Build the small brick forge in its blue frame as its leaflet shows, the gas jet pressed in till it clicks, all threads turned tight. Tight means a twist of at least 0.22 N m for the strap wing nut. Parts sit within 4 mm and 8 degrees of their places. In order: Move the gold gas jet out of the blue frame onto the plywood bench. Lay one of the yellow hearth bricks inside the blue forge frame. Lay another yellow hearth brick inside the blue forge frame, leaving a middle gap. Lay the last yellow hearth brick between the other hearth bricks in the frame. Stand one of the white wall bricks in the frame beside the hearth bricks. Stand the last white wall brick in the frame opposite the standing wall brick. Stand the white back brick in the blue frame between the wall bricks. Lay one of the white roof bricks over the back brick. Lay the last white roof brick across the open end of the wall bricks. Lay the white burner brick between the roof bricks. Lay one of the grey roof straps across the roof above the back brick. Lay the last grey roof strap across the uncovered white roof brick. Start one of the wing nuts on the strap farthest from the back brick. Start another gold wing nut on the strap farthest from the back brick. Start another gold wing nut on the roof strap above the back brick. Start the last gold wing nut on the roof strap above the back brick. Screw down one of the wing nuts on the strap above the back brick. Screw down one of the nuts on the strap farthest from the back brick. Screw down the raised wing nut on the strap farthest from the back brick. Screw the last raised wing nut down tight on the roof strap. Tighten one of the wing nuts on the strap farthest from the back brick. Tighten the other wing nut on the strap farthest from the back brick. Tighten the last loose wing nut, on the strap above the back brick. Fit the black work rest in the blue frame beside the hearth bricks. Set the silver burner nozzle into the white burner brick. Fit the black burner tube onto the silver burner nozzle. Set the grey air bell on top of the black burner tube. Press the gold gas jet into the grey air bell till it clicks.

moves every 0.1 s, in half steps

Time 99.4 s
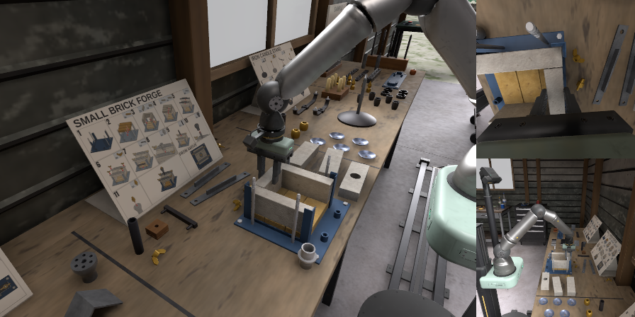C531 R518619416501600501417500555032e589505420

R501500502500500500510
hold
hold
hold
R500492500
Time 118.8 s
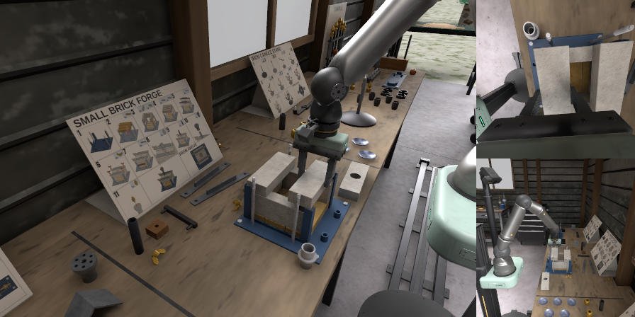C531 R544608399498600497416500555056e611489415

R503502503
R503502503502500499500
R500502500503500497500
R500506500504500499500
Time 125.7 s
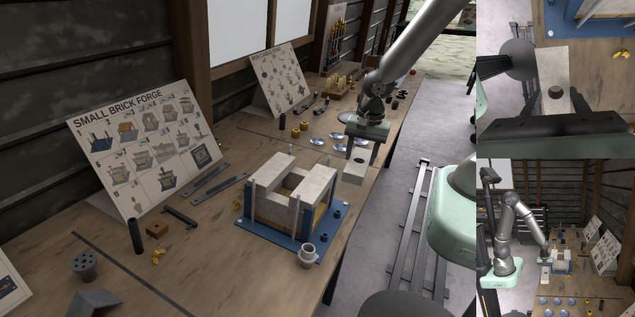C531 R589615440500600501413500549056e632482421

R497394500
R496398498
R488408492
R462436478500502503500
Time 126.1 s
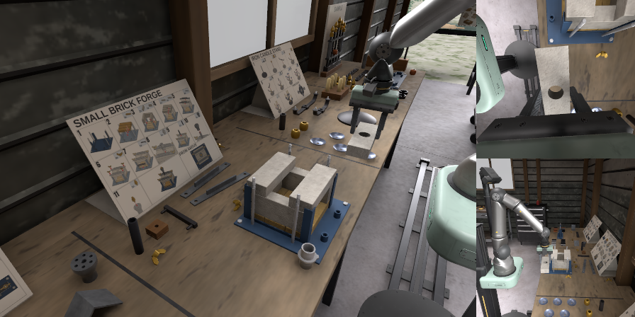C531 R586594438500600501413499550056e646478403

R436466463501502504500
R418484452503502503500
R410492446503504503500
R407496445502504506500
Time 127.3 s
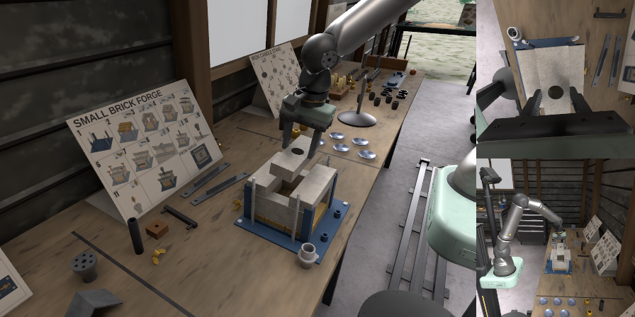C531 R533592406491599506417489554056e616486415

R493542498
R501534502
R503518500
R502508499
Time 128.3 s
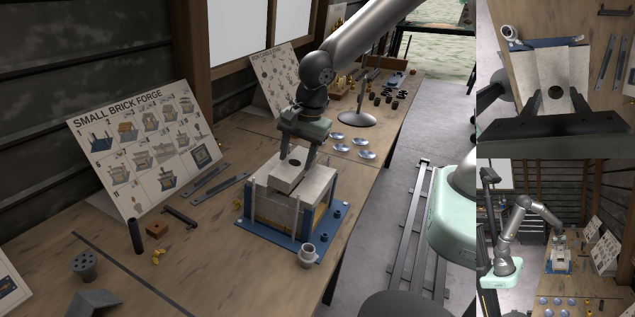C531 R533600406491599506417489554056e611489416

R501508502
R501506502
R502502499
R503500497
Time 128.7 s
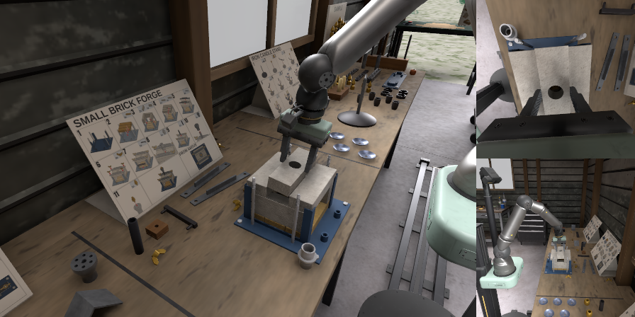C531 R533601406491599506417489554056e610489416

R502500499496500493500
R498502501492500488500
R497508503492500488500
R496508501493500492500
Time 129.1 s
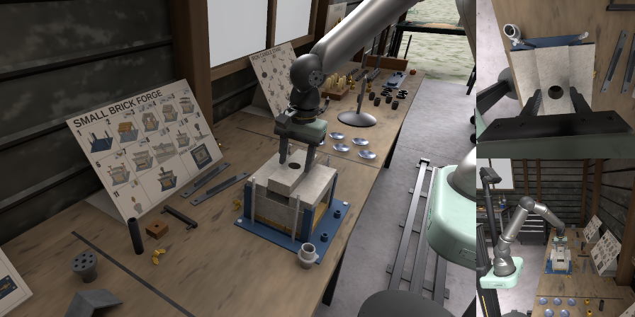C531 R533602406499600501416498555056e607491419

R497512500495500497500
R498516501496500501500
R500512500497500503500
R500506500
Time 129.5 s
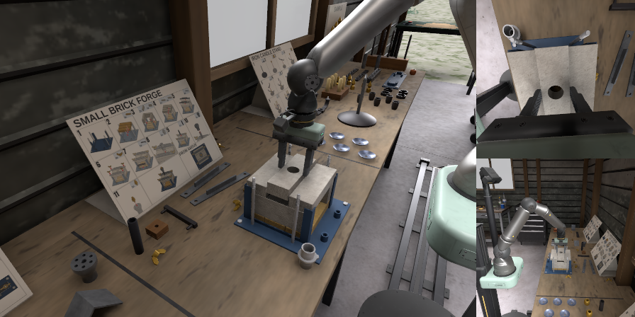C531 R533605407498600498416500555056e606493421

R501502502
R503502503
R501502502502500499500
R500502500503500497500
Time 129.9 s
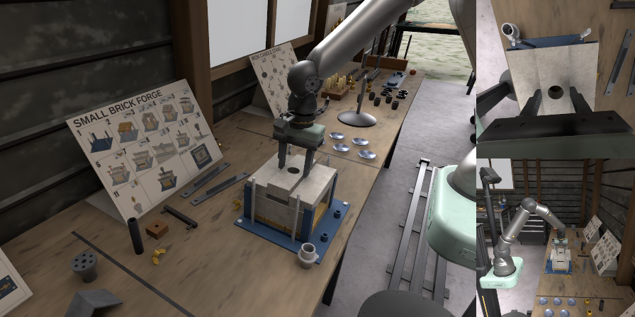C531 R533606407499600499416500555056e605493421

R499506498
R499508498502500499500
R500506500
R500504500
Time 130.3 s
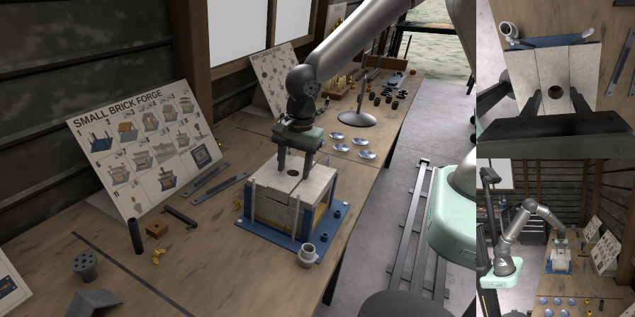C531 R533608407500600500416500555056e604494421

hold
hold
hold
R500500500500500500510
hold
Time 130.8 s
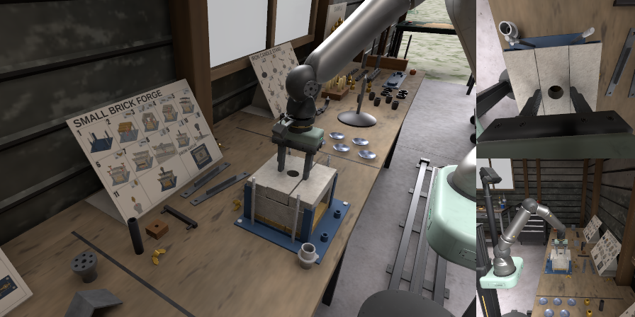C531 R533608407500600500416500555066e603494421

hold
hold
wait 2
R500492500
R500478500
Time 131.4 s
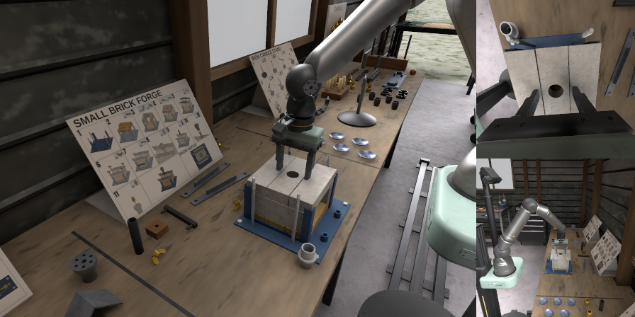C531 R533607407500600500416500555066e604494421

R490472506500502500460
R473478518500504500460
R451492532500508500460
R430504545500510500486
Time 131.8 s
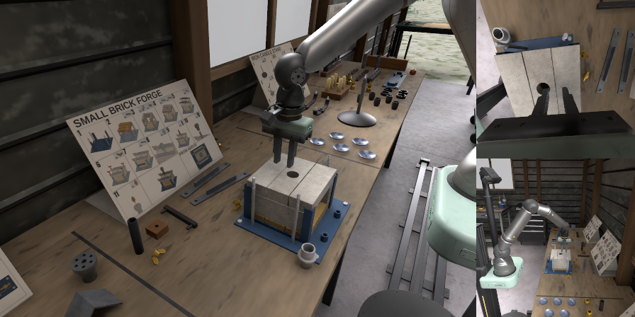C531 R527603411500600500418500557026e602495422

R418512552500510500500
R414514556500510500500e441558530
R414514556501512502500e441562527
R413514555501512502500
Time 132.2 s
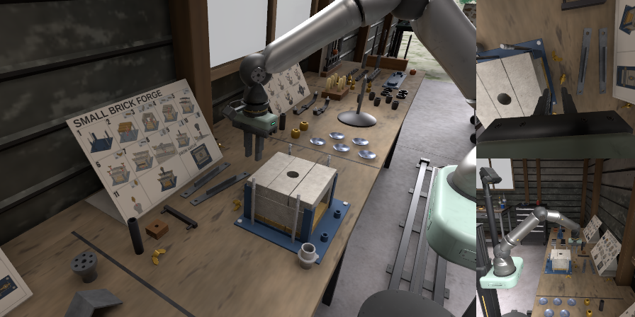C531 R508605423500600500423500564023e590508428

R414514554500512500500
R415516555500512500500
R432530546501508502500
R456550528501504502500
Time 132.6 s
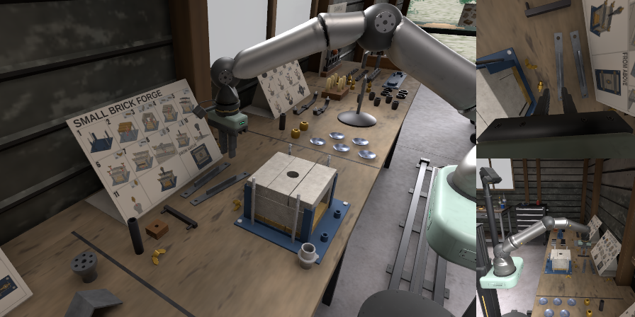C531 R490611435501600500429500570023e577525431

R476560515
R490556504500502503500
R497542500
R500526500
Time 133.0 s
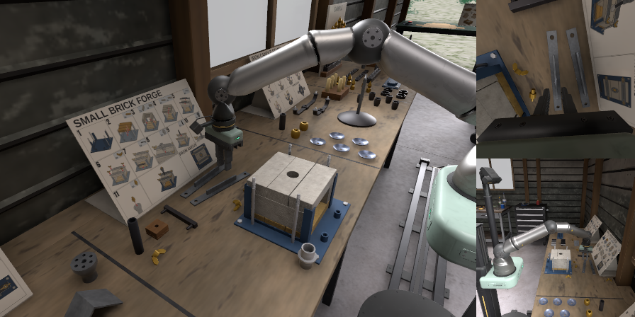C531 R487622436500600500430500571023e573532432

R500514500
hold
hold
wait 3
R500510500
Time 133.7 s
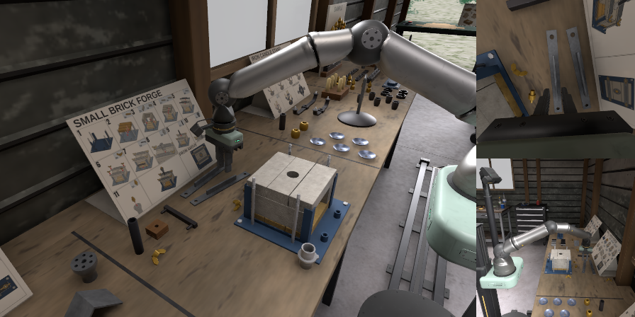C531 R487624436500600500430500571023e572533432

R500524500
R501540502
R501550502
R498544501502500499500
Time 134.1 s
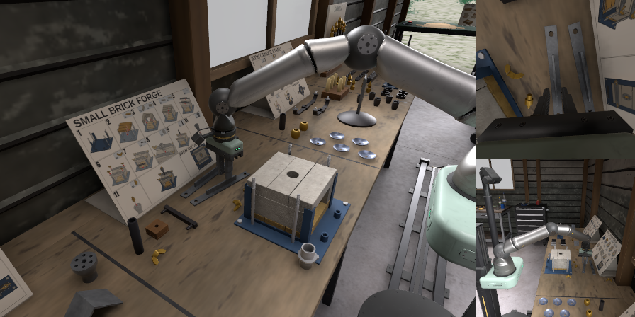C531 R488631436500600500430500571023e571537432

R498534501
R500522500500502500500
R500514500
R500506500
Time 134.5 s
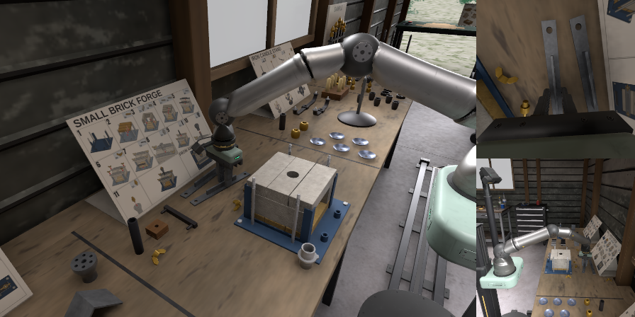C531 R487637436500600500430500572023e569540432

hold
hold
R500500500500500500490
R500500500
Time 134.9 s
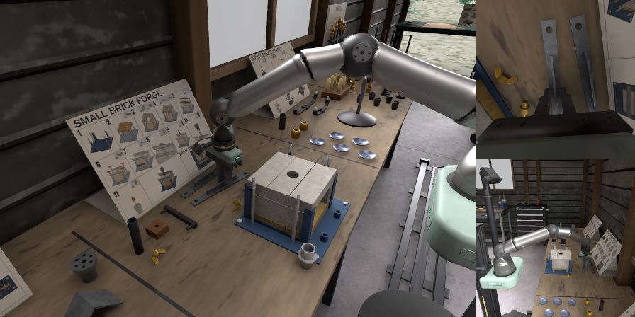C531 R487637436500600500430500572020e569540432

hold
hold
R500500500500500500487
hold
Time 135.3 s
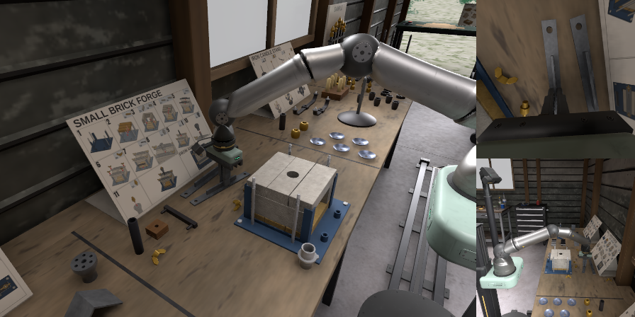C531 R487637436500600500430500572005e569540432

hold
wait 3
R500482500
R500462500
R500430500
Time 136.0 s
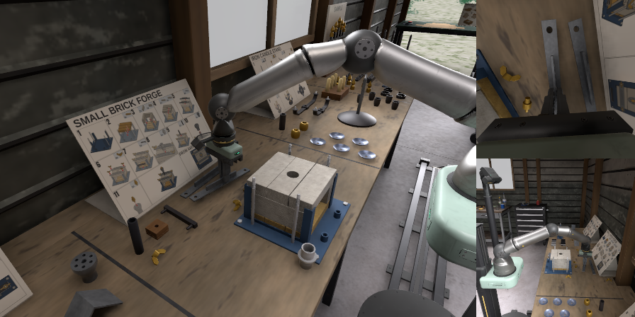C531 R487634436500600500430500572005e570538432

R503406497
R519400489500496500500
R541408477500492500500
R562422467500490500500
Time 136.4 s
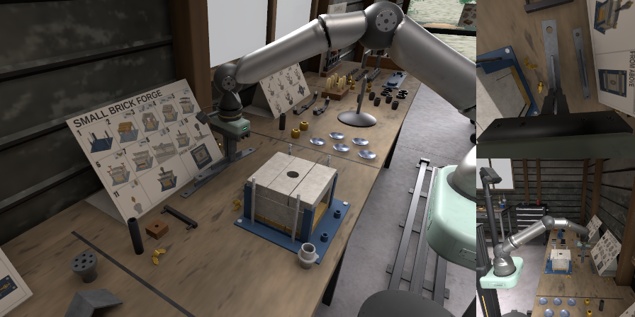C531 R494611433500600501427499569005e577524431

R575436458499486498500
R581448453499484498500e567422495
R584452453500486500500e570426492
R583456455500486500500e569432485
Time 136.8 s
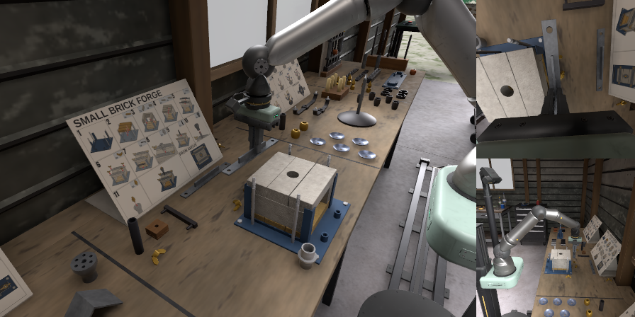C531 R512600423500600501420499560005e592505429

R577462457499486498500
R555480468499490498500
R534498481499494498500
R515510490
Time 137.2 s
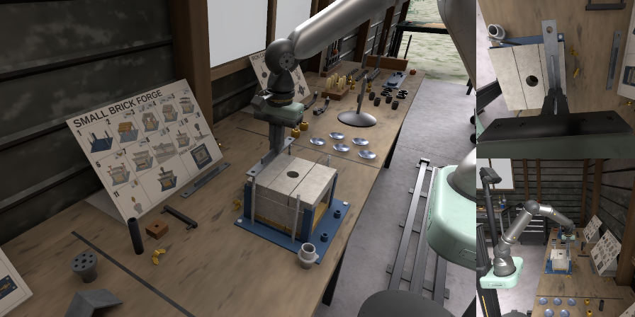C531 R522597417500600500416500555005e602497426

R505510496
R500506500
hold
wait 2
R500500500
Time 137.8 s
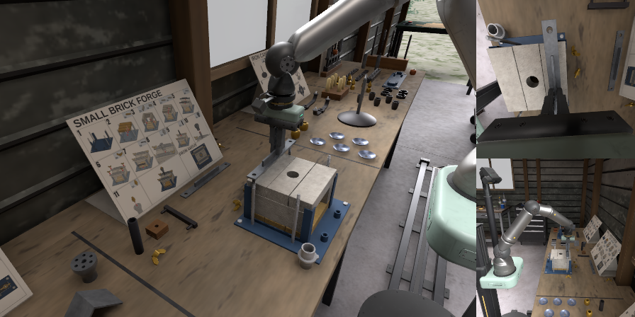C531 R523598417501600500416500555005e602497426

hold
hold
hold
R500502500500500503500
R500508500
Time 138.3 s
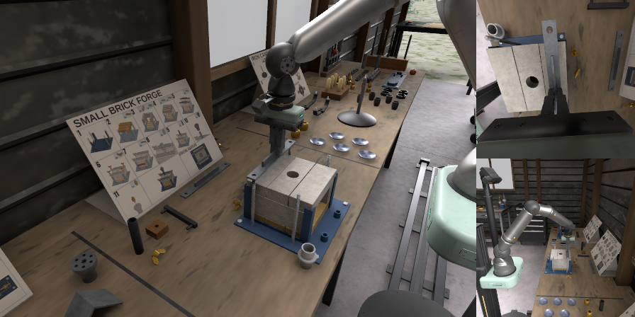C531 R523599417500600500416500555005e602497426

R500510500
R500508500
hold
hold
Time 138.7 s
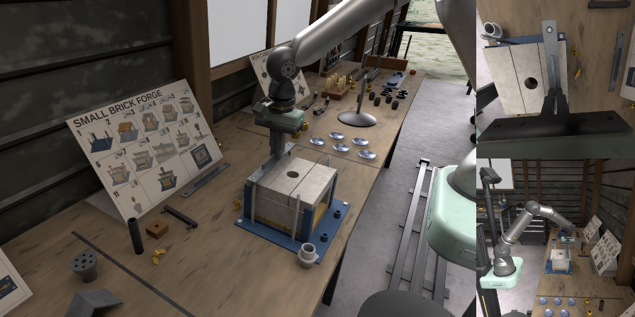C531 R523601417500600500416500555005e601497426

hold
R499508498
R499518498
R500520500
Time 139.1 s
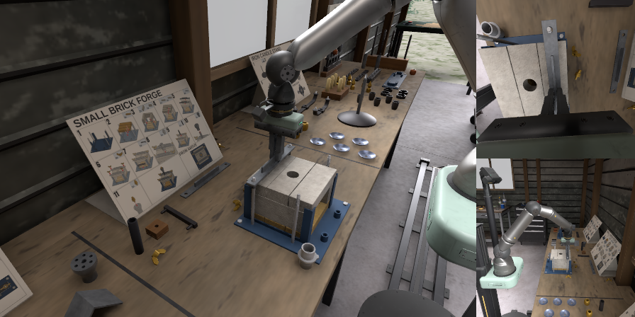C531 R522603417500600500416500555005e600498426

R502516499
R502512499
R500508500
hold
hold
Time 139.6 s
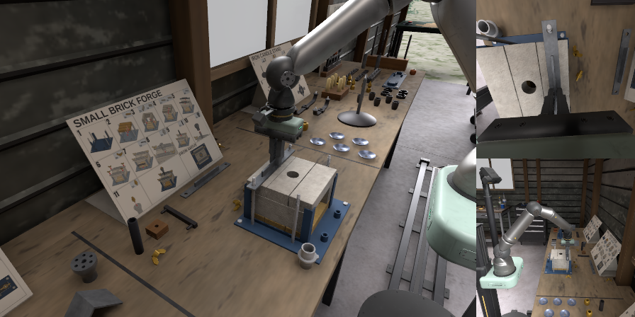C531 R523606417500600500416500555005e599499426

R498502501500500500517
hold
hold
hold
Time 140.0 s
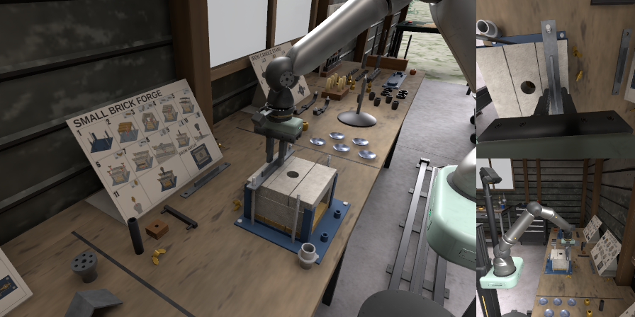C531 R522606417500600500416500555022e599499427

R503492500
R500474500
R500462500
R500460500
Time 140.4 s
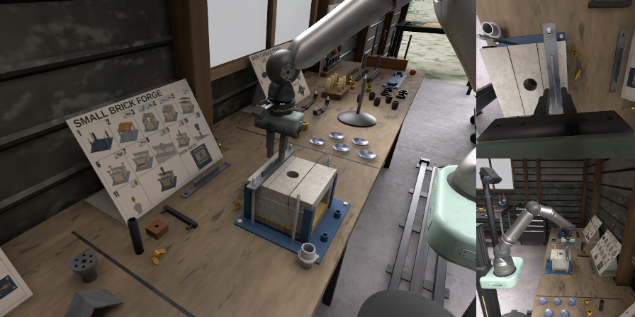C531 R522602417499600500416499555022e601497426

R490472506
R470492518498500501500
R449518533496500501500
R430534548494500502500
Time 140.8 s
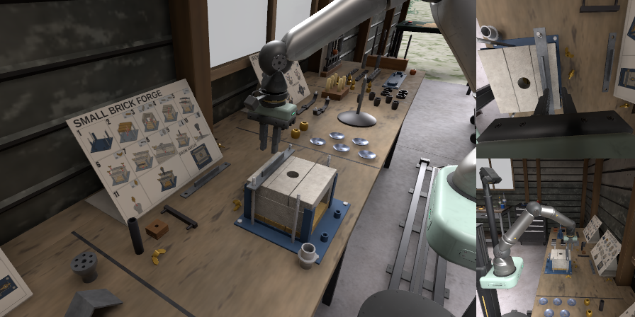C531 R518598420499600499416500555022e598500428

R418544552494500505500
R417550554494500505500
R418550552494500505500
R417550554494502505500
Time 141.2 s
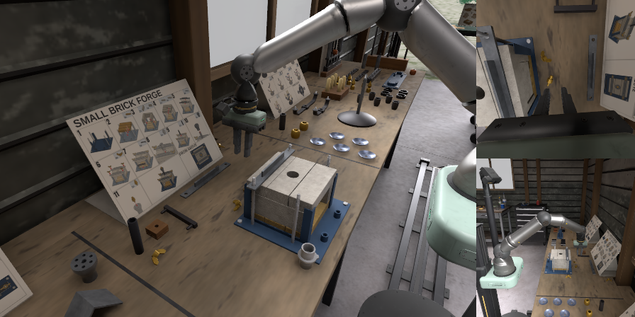C531 R498609433496600494416500555022e585517436

R418550552495502504500
R417550554497500505500
R426544549497500505500
R442534537495500504500
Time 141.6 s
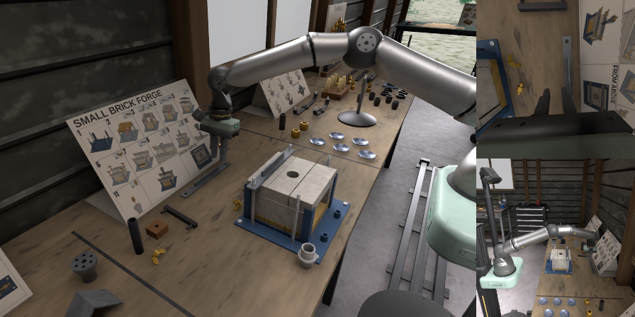C531 R481620444494599490417500555022e572540438

R460524524
R478514514500500503500
R488506508
hold
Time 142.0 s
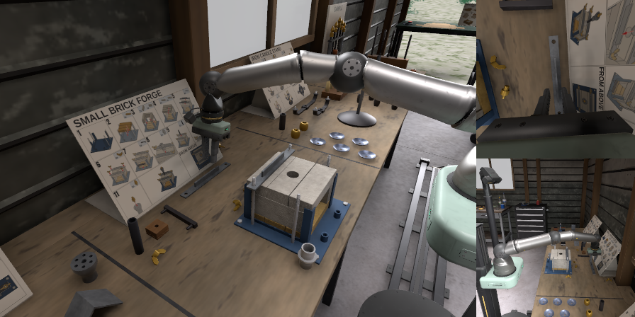C531 R475623448492599489417500555022e567552437

hold
hold
hold
hold
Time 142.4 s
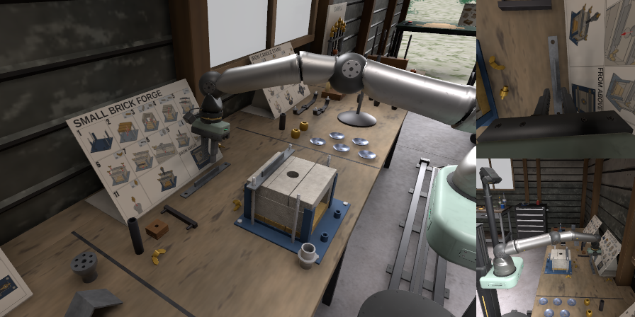C531 R475623448492599489417499555022e567552437

R500512500
R500524500
R498540501
R498550501499502498500
